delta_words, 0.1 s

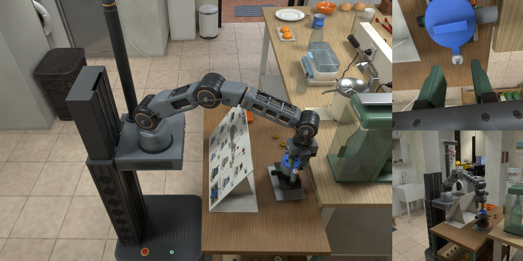R 339 887 753, 1 100 0, 100 -1 7, 37. Base. Camera 1964, -3 69 73, 100 4 0

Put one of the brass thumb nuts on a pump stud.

R right 3 up 11 away 33 ccw 3 open 1 B500500500
